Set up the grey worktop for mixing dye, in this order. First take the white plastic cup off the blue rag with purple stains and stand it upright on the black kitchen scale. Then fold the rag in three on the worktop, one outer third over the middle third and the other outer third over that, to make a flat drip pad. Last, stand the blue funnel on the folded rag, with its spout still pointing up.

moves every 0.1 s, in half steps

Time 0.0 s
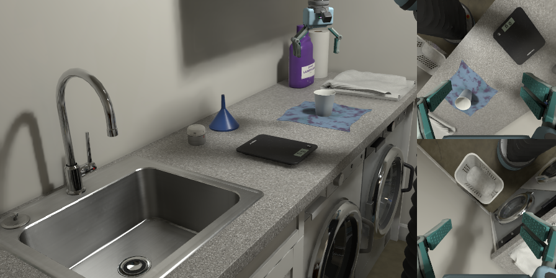C521 R776591685500600500401500486120e767553629 L585574613500600500401500486120e586492558

hold
L498498501
L490498502504502500500
L478494504509506501500
L462492509513508501500
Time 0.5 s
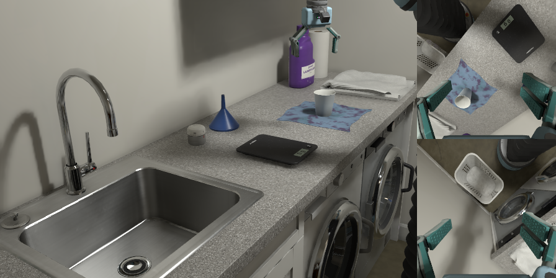C521 R776592686500600500401500486120e767553629 L583574613500600503401500487120e584494555

L447492513518510501500
L434494513522514502500
L425500513527516502500
L421508512527516504500
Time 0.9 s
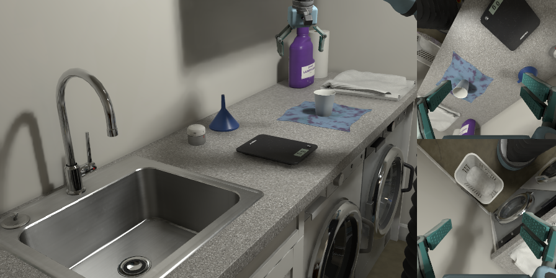C521 R776592685500600500401500486120e767553629 L570572616501598518400502497120e577506546

L422522514527516504500
L428540518526516505500
L441558526524516506500e487640499
L462574535519518505500
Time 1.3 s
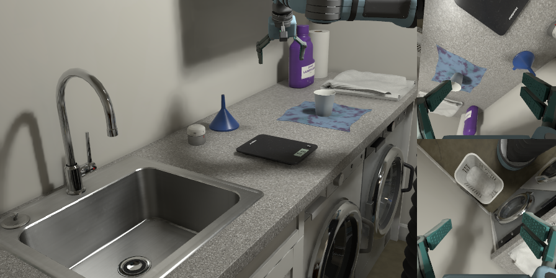C521 R776591685500600500401500486120e767553629 L555580619503593536400500510120e571532541

L488586550516522502500
L516594567513526499500
L547592580510530498500
L576584592507534497500
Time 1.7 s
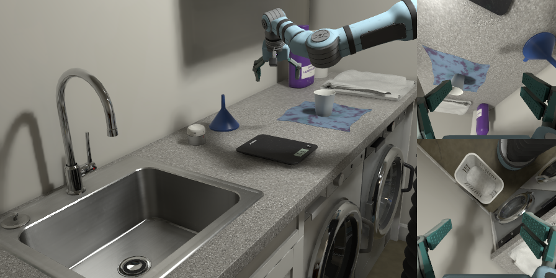C521 R776591685500600500401500486120e767553629 L557598631513589544404500529120e577561554

L595568598506536498500
L612550597504538499500
L621534592504540499500
L621520581504540500500
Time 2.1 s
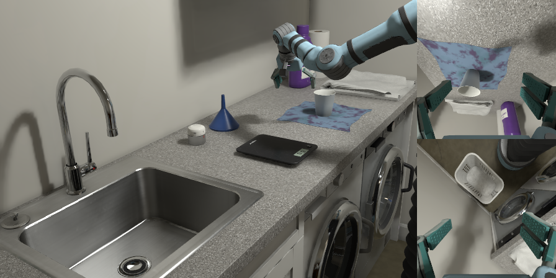C521 R776592686500600500401500486120e767553629 L579610651528587541416502554120e591573576

L608508566503536501500
L592500552503530501500
L569496537503522501500
L543496522502514499500
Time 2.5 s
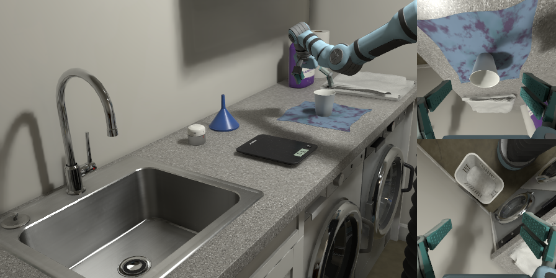C521 R776592686500600500401500486120e767553629 L598611663535587535430500571120e602574589

L519496510
L504498500
hold
hold
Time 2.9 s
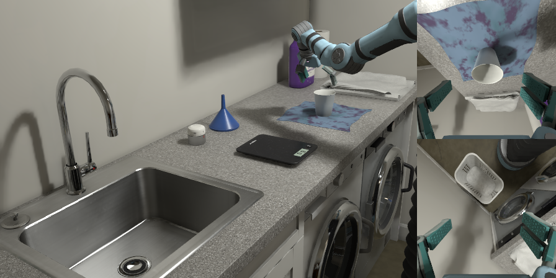C521 R776592685500600500401500486120e767553629 L600610664537587534431500573120e604574591

L504512505
L511526511500500500497
L516540517
L520546522501500502495
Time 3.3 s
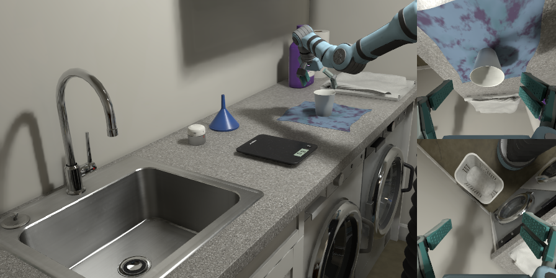C521 R776591685500600500401500486120e767553629 L602615666537586534432501573117e606574592

L520548522
L519546520501500502497
L517542517
L517540515
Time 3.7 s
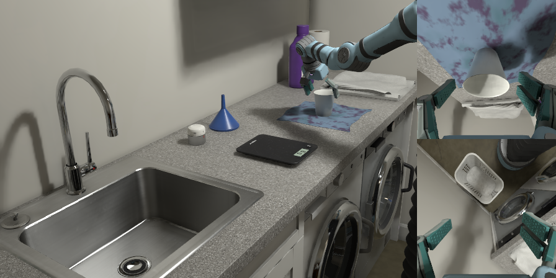C521 R776592685500600500401500486120e767553629 L606625670537587534432501573110e610574596

L514534514
L511526511
L505514507
L501504502500498500497
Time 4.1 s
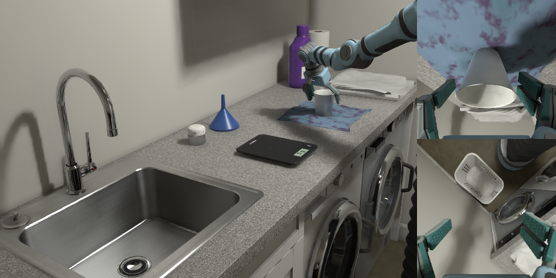C521 R776592686500600500401500486120e767553629 L608630672537587534432500573110e613572599

hold
L499498498500500500478
hold
L500500500
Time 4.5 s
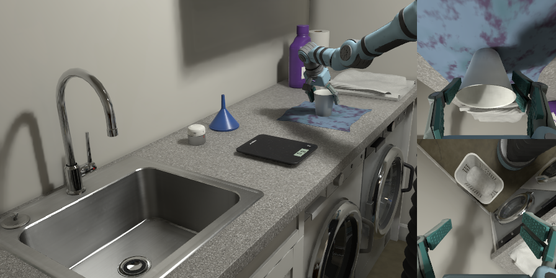C521 R776591685500600500401500486120e767553629 L608630672537587534432501573088e613572599

hold
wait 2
L500500500500500500487
hold
hold
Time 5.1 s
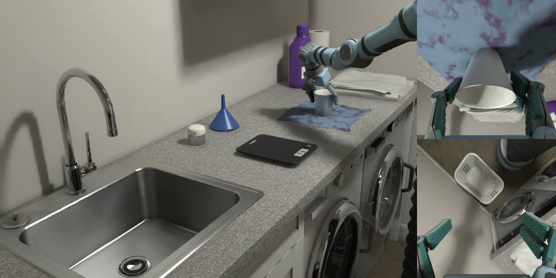C521 R776592685500600500401500486120e767553629 L608630672537587534432501573088e613572599

hold
hold
hold
hold
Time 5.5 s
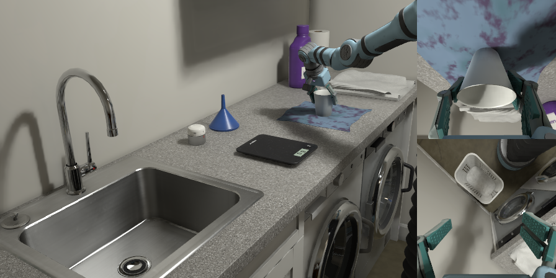C521 R776592685500600500401500486120e767553629 L608630672537587534432501573077e613572599

hold
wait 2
L498482494
L491464488
L477456468500502500500
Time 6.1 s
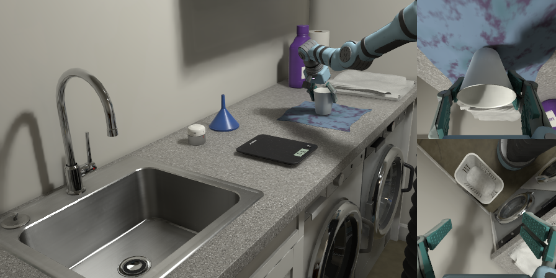C521 R776592686500600500401500486120e767553629 L608627672536587534431500573077e612574597

L461460447502504499500
L446474425502506499500
L436490411499506498500
L432498405499508498500
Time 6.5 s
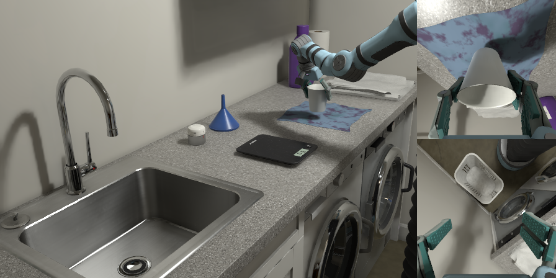C521 R776592685500600500401500486120e767553629 L598621658536587534433499575077e602579584

L432500405499508498500
L432500405497508499500
L432500406497508499500
L432500406499508498500
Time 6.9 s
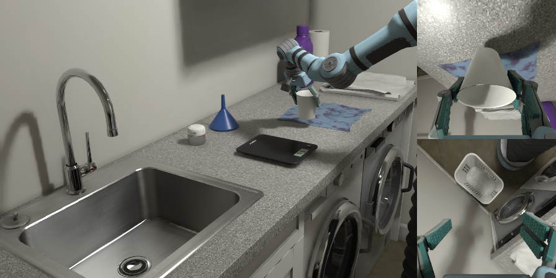C521 R776592685500600500401500486120e767553629 L584621638538587532437499578077e590577567

L432500405499508498500
L429498403497506499500
L429498403497506499500
L432500406498508501500
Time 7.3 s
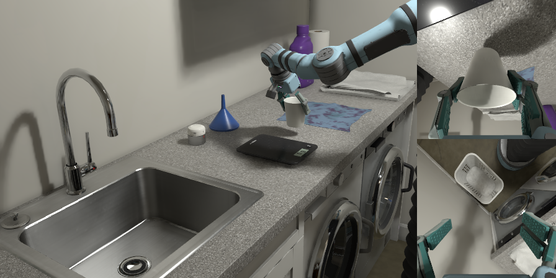C521 R776591685500600500401500486120e767553629 L570621619540586530441500581077e580569552

L432500405498508501500
L432500405498506501500
L432500406498506501500
L437500413
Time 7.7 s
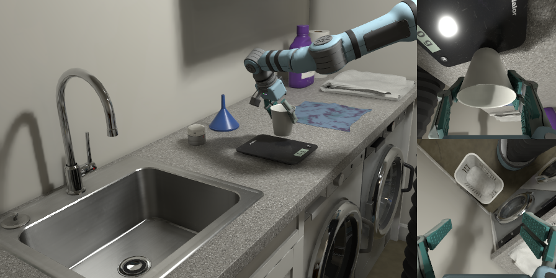C521 R776592685500600500401500486120e767553629 L556621600542586528445499583077e576560544

L444502425
L458502444
L474502463
L487502479
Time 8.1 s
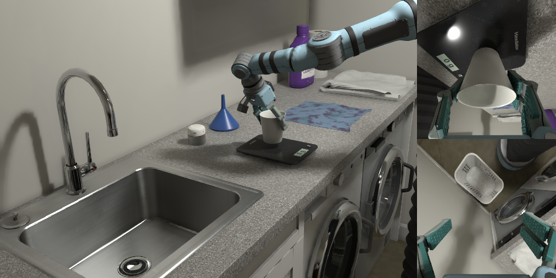C521 R776591685500600500401500486120e767553629 L547621587542586528445499584077e575558545

hold
hold
hold
L500508500
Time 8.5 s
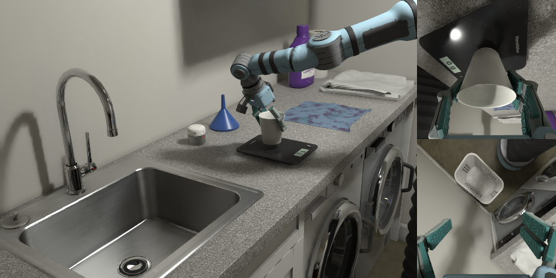C521 R776592685500600500401500486120e767553629 L546622587542587527445500584077e575558546

L500518500
L500522500
L500520500500500500505
L500512500
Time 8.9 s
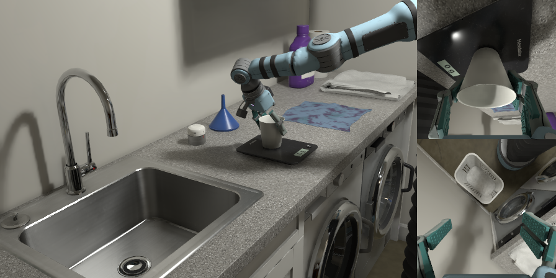C521 R776591685500600500401500486120e767553629 L546625586542587527445500584078e576560549

hold
hold
L499500498500500500523
hold
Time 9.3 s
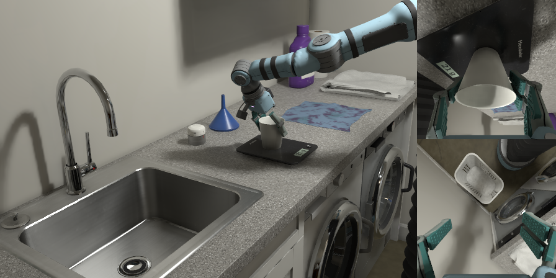C521 R776591685500600500401500486120e767553629 L546626586542587527445500584089e576561550

hold
hold
L500500500500500500515
hold
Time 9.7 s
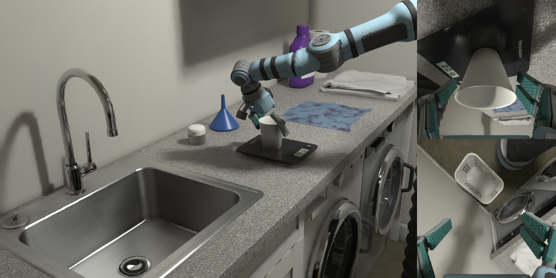C521 R776592685500600500401500486120e767553629 L546626586542586528445500584112e576561550

hold
hold
hold
hold
L513498512
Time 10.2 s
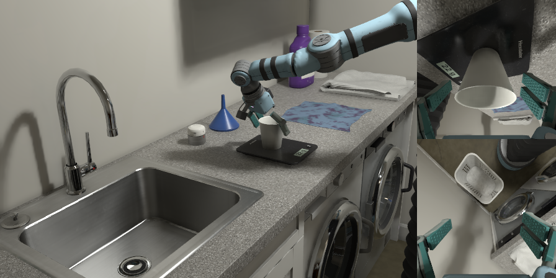C521 R776591685500600500401500486120e767553629 L546626587542586528445500584120e577561550

L533494523
L558492537500500500500
L576492545
L588492553500498500500
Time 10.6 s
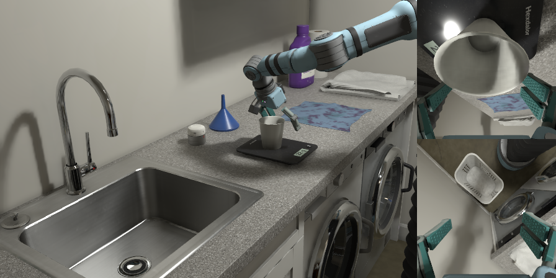C521 R776591685500600500401500486120e767553629 L558625595540588526445500584120e576558540

L592492558499494503494
L587496562495486509500
L584502564491480514488
L579504568490474517500
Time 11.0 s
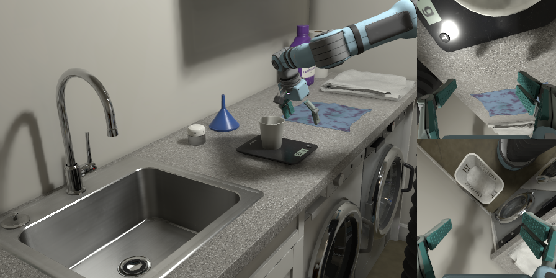C521 R776592685500600500401500486120e767553629 L575625607530592524437500577108e575556537

L578504572490472519495
L580502576492470518500
L581502578493470516494
L581502578496470510500
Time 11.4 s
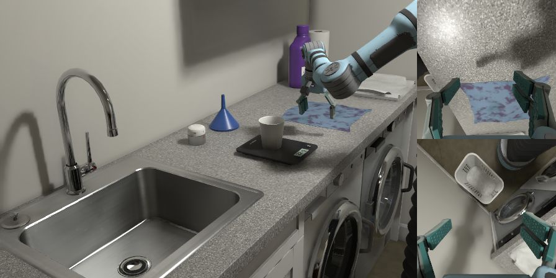C521 R776591685500600500401500486120e767553629 L592626623513597522422496562097e587579548

L580502576496470506494
L581502573497472503500
L581502573496472501494
L580502571497472499500
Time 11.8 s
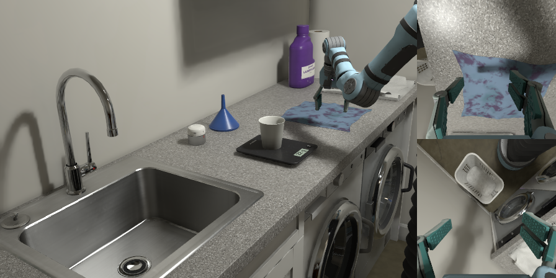C521 R776592686500600500401500486120e767553629 L608626638507597521410497544085e608593568

L581504573499470498494
L581504573499472498500
L581504573499472498494
L581504573499472498500
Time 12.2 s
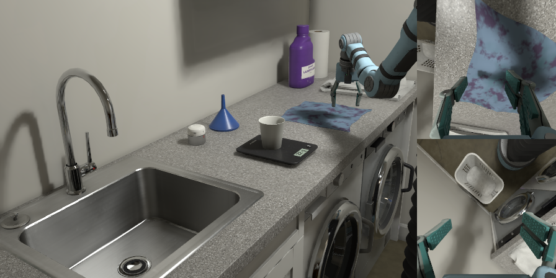C521 R776592685500600500401500486120e767553629 L625627653504598521403499525073e629594585

L579504574499470498495
L581504573499470498500
L578504572502470499495
L572506568502474499500
